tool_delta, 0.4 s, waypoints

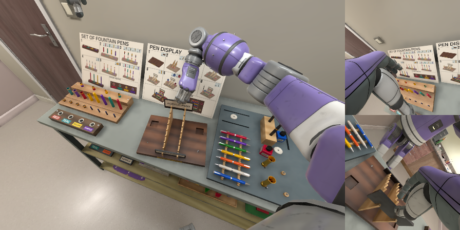R 43 401 428, -30 95 5, -14 1 -99, 16, tips 15 31 124, 21 62 125, 4 62 125, -13 63 122. L -226 86 421, 0 100 0, 36 0 -93, 96, tips 15 12 123, 21 -106 124, 4 -106 125, -13 -107 122. Base. Head -21 50. Camera 590, 0 77 64, 100 0 0

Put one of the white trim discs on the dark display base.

R558520479522506578501t501500500i500500500m500500500r500500500 L501500500500500500500 B500500500 E500500
